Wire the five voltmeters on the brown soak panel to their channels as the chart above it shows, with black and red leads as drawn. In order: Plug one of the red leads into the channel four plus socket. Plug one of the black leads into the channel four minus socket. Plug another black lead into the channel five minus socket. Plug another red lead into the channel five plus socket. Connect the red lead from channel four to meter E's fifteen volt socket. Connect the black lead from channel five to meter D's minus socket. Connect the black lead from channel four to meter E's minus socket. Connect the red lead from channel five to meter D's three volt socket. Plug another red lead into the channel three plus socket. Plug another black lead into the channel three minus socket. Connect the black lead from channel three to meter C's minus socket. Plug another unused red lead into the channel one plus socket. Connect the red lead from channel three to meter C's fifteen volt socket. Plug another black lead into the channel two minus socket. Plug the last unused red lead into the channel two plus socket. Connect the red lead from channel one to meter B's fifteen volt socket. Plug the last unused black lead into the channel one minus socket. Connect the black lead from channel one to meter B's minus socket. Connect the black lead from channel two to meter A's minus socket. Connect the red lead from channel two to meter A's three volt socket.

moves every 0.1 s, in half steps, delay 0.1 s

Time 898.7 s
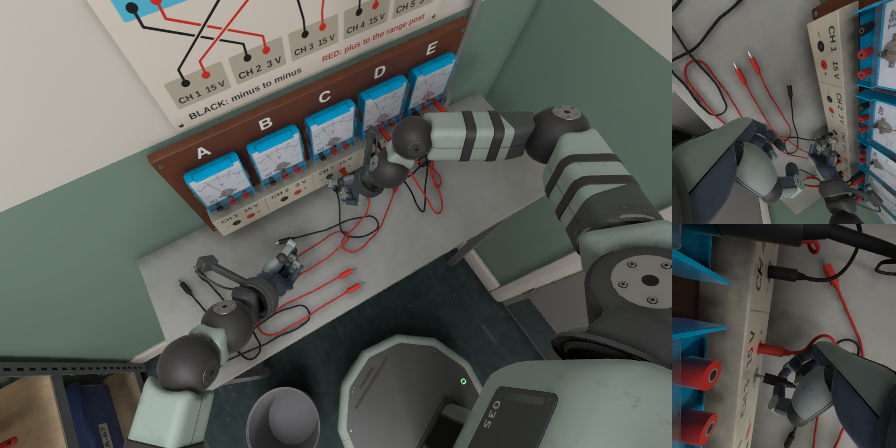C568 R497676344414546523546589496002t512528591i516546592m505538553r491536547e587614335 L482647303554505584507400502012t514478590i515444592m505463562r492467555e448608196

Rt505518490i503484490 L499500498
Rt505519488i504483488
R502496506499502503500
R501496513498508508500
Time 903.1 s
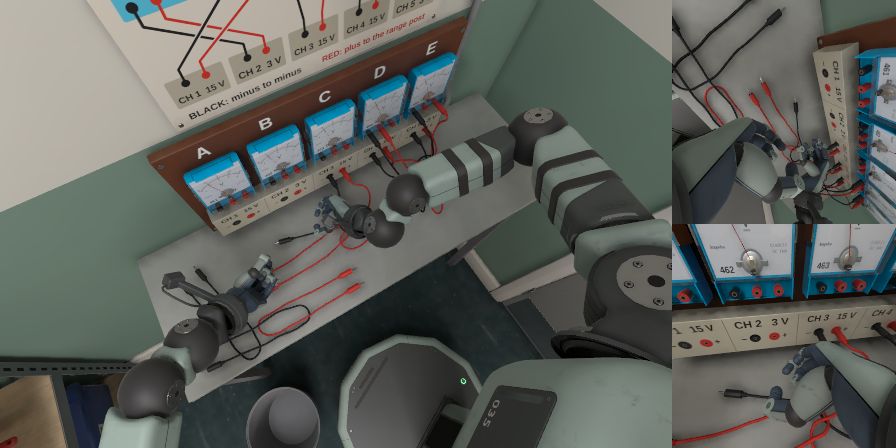C568 R487675323433572483497520598011t514522590i514556591m505536562r492534556e580615335 L471647296554505584507400502012t514478590i515444592m505463562r492467555e447607189

R463514483531460490500
R466520484525468491500
R473522487517478494500
R484514493
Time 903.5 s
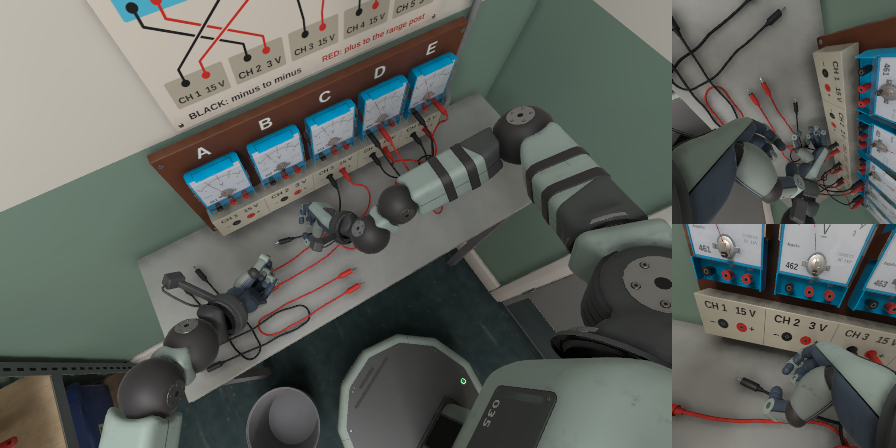C568 R480679320443580482473502596011t514522590i514556591m505536562r492534556e574614335 L471647296554505584507400502012t514478590i515444592m505463562r492467555e447607189

R495504496503496501500
hold
hold
hold
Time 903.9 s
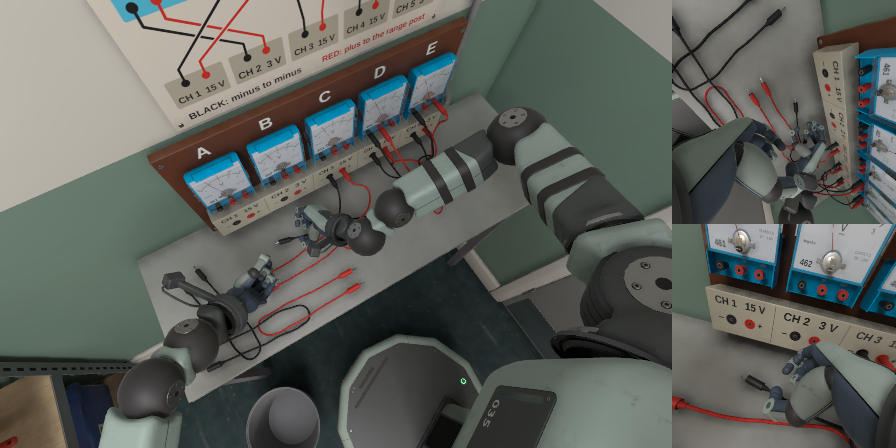C568 R479681319444581482470500595011t514522590i514556591m505536562r492534556e572614335 L471647296554505584507400502012t514478590i515444592m505463562r492467555e447607189

hold
R477522493500504500500
R456544490
R459548488500504500500
R480536494500502500500
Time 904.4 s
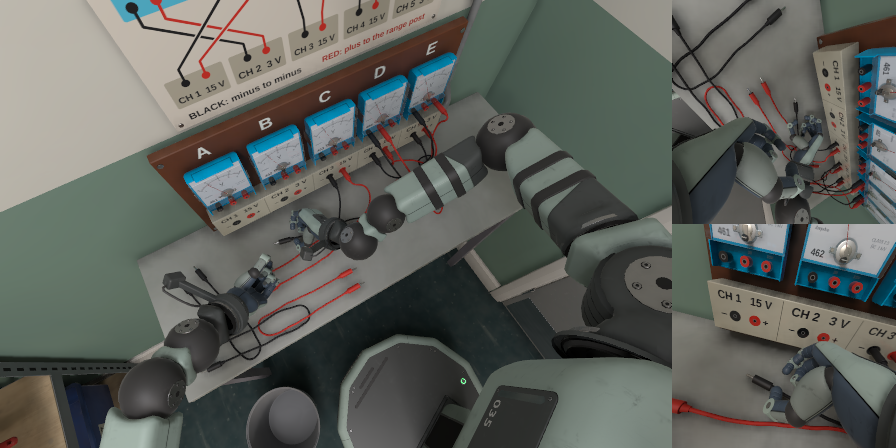C568 R474685318444581483471500596011t514522590i514556591m505536562r492534556e567617333 L471647296554505584507400502012t514478590i515444592m505463562r492467555e447607189

R495524496
R501514497
hold
hold
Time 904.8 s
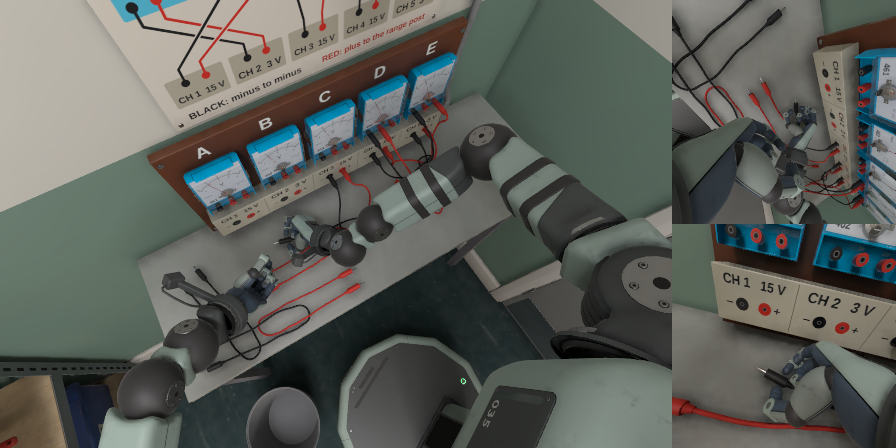C568 R471691318443581484472500596011t514522590i514556591m505536562r491533555e562619331 L471647296554505584507400502012t514478590i515444592m505463562r492467555e447607189

hold
hold
Re502510496
R502504496t500501500i500498500
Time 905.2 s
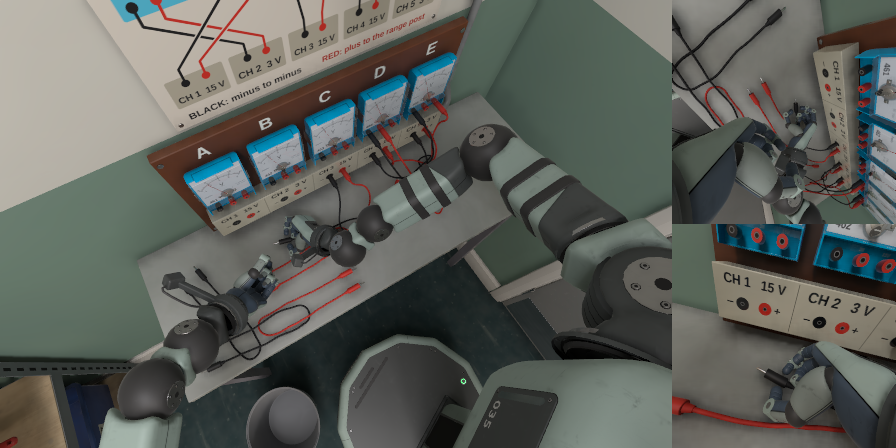C568 R471691318443581484472499596011t514522590i514556591m505536562r491533555e562619331 L471647296554505584507400502012t514478590i515444592m505463562r492467555e447607189

Rt500505500i500495500
R502502496
Ri501495500
Ri501495500
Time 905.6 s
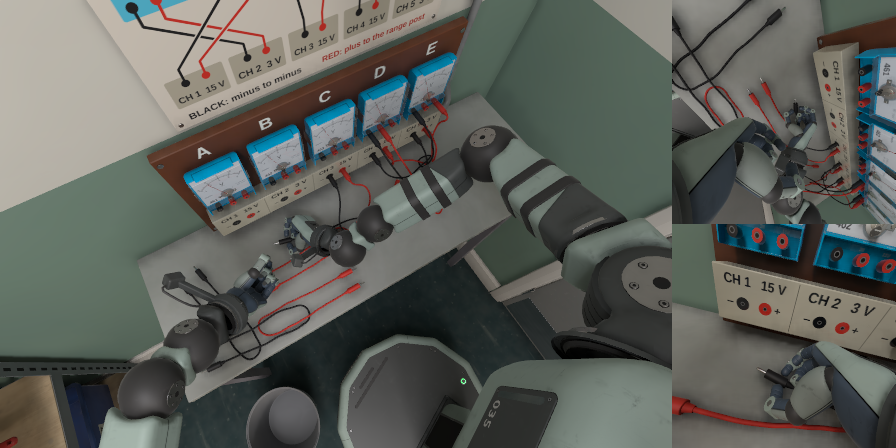C568 R471691318444581484472499596006t514526590i515553592m505536562r491534556e563620331 L471647296554505584507400502012t514478590i515444592m505463562r492467555e447607189

Rt500501500i501495500
Rt500497500i500495500
Rt500500499i500498499
Rt501505498i501495497m500500498r500500498
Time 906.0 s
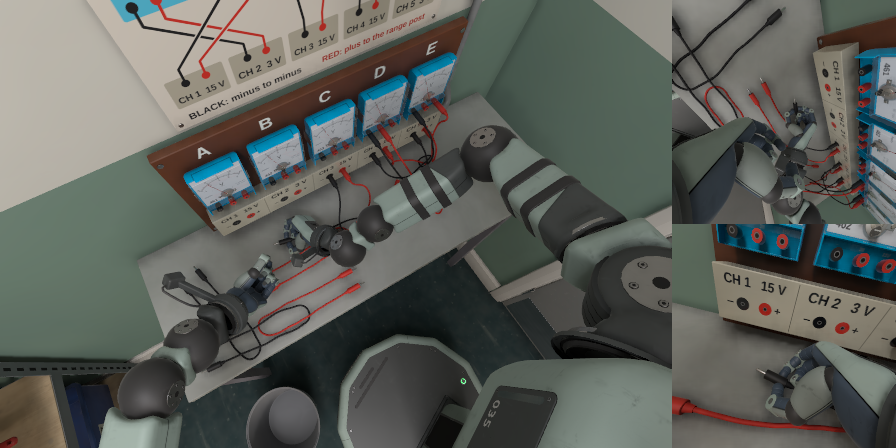C568 R471691318443581484472500596003t514526591i515548592m505536562r491534556e563620331 L471647296554505584507400502012t514478590i515444592m505463562r492467555e447607189

Rt501508497i501494496m500500497
Rr500500497
Ri501494497m500500497
Rr500500498
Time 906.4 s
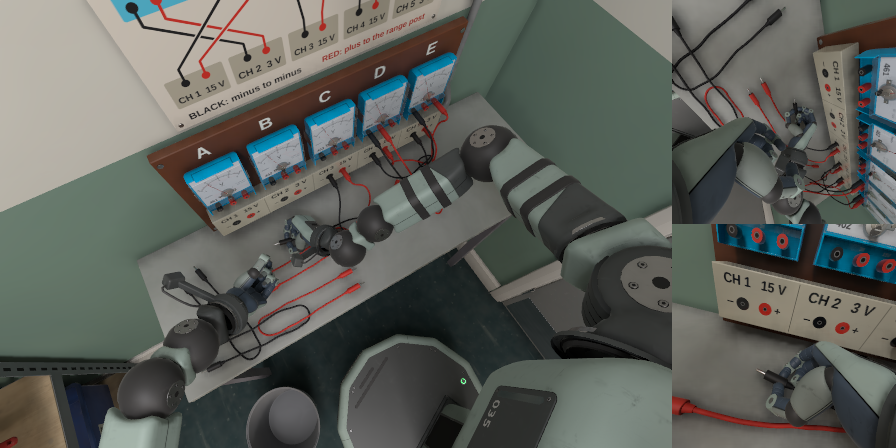C568 R471691318443581484472500596002t515527590i516547591m506536560r491534554e563620331 L471647296554505584507400502012t514478590i515444592m505463562r492467555e447607189

Rm500500497r500500498
Rt501507498r500500498
R505498497498500501500t501508497i502492496m500500497r500500498
R511480498495504503500t502514493i503487492r500500498
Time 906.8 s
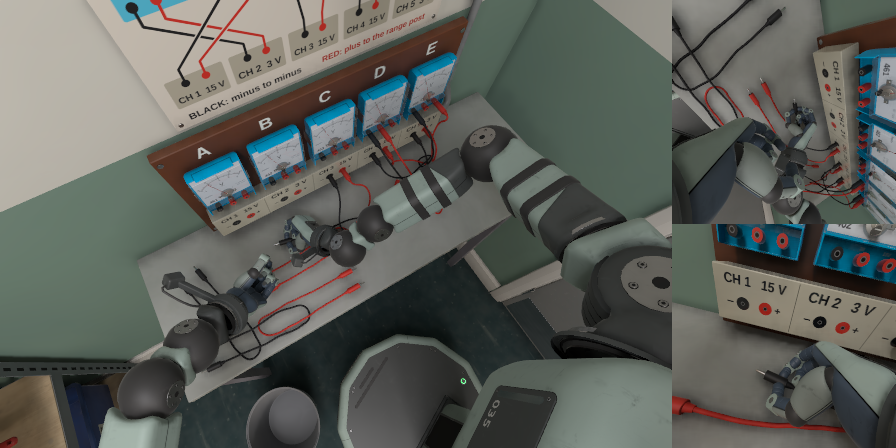C568 R471691318443581484472500596002t515527590i516547591m506536556r491534552e563620331 L471647296554505584507400502012t514478590i515444592m505463562r492467555e447607189

R518458503489510505500t502515492i503486491r500501498
R530442507478522509500t501511495i501490494m500501498r500501498
R541440509468532513500t501508496i502492496r500501498
R542446511464536513500r500501498
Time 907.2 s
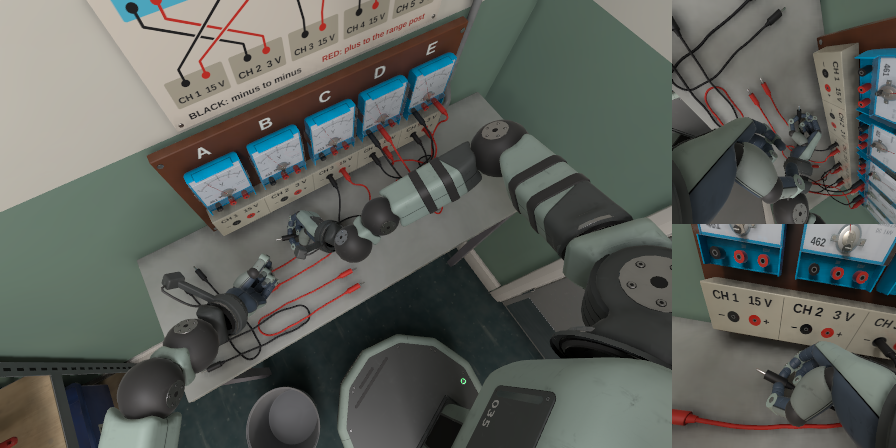C568 R474684318439577482480507598001t515528590i516546591m506537554r491535549e569619333 L470647296554505584507400502012t514478590i515444592m505463562r492467555e447607189

R541454512462538515500t501510496i501491495e540510500
R538462512462538515500t502512494i500489493r500501499
R536466513463536516500t502511495i500490494
R535466514463536516500t502512494i501489493
